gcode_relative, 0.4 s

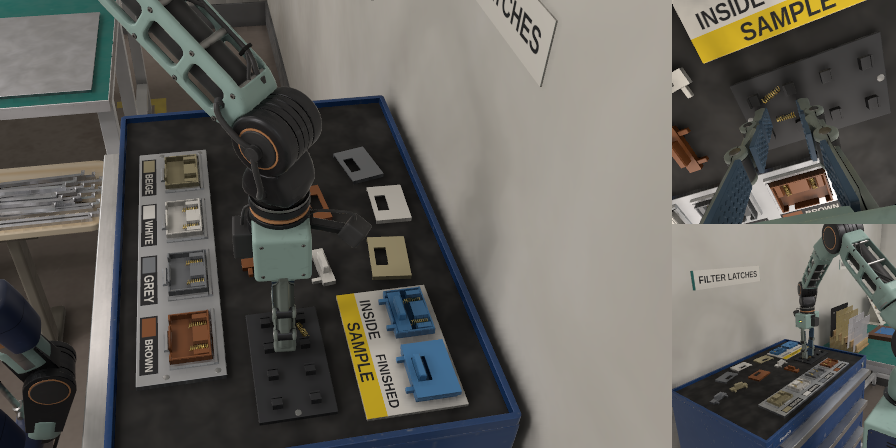R 514 -264 34, 0 0 -100, -8 -100 0, 32. Camera 454 -837 716, 15 73 -67, 98 -18 2

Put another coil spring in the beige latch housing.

G91 G1 X-0.1 Y0.4 Z-2.5
